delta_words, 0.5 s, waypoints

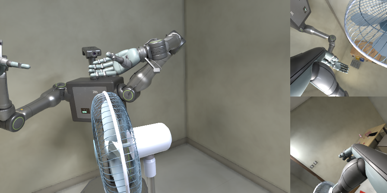R -500 54 727, 93 16 -32, -32 -4 -95, 114, tips 18 -13 147, 25 124 148, 5 125 149, -15 125 145, -33 123 122. L -173 70 760, -72 -18 -67, 65 -54 -54, 114, tips 18 13 147, 25 -124 148, 5 -125 149, -15 -125 145, -33 -123 122. Camera 1460, -2 26 97, 100 7 0

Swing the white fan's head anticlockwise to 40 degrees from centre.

R right 0 tipaway 0 L right 3 down 3 near 22 tipaway 12 ccw 11 tipleft 18
